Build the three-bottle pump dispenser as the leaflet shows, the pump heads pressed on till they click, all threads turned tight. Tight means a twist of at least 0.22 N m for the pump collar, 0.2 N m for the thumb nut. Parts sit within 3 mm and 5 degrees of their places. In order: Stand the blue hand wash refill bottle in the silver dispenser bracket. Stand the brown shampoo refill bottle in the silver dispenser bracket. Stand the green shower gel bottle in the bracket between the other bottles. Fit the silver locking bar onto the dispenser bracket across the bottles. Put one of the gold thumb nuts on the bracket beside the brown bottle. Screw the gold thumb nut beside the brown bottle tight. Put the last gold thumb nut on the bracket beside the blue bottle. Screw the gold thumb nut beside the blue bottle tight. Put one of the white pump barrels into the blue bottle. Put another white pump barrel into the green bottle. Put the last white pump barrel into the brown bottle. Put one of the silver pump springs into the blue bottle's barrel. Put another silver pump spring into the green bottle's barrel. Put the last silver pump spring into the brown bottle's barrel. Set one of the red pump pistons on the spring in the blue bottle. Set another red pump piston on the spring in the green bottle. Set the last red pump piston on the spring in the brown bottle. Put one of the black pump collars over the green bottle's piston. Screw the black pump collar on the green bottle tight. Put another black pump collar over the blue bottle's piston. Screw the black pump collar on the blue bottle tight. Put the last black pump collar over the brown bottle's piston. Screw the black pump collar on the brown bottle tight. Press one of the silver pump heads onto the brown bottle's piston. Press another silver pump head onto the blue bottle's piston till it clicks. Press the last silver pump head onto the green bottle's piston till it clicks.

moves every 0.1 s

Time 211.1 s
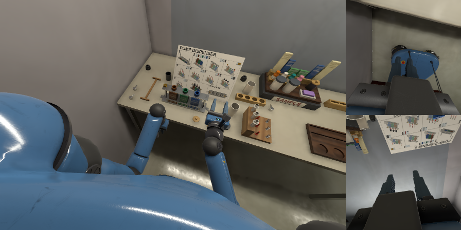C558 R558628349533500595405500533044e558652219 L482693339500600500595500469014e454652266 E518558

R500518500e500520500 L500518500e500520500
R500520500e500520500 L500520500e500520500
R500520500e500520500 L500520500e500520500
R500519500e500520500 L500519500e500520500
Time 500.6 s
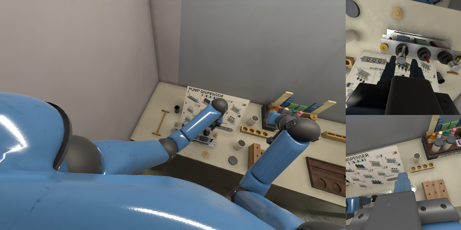C558 R614635333524571566594500466000e568650248 L553685341501600501405500532035e492638292 E518558

L461486479500499500505
L455498476
L454507475
L454512475
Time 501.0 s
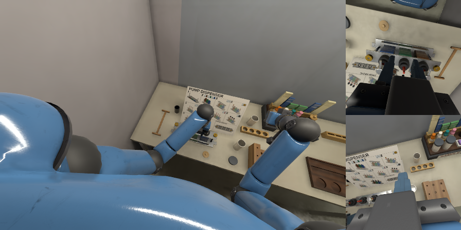C558 R614635333524571566594500466000e569650248 L535684331501600501405501531040e478647283 E518558

L455514475
L456515475499500501500
L456515476
L456515476
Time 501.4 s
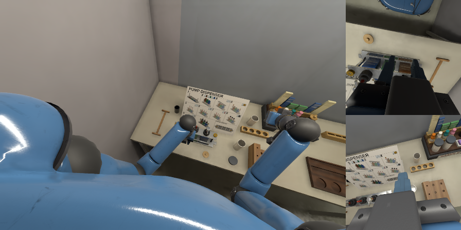C558 R614635333524571566594500466000e568650248 L515691320501600500405500531040e460653269 E518558

L456515476
L455514476
L457514477
L460514478
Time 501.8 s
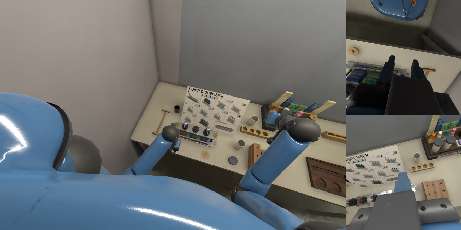C558 R614635333524571566594500466000e568650248 L496697310501600500405501531040e444652253 E518558

L467511482
L476508487
L486505493
L495502497
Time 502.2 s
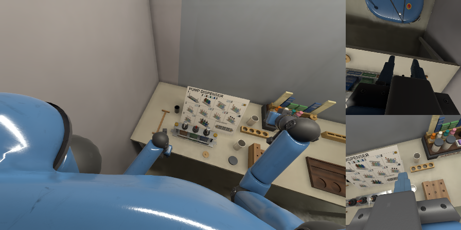C558 R614635333524571566594500466000e568650248 L486700305501600500405500531040e437650242 E518558

L499500500
hold
hold
B497500500
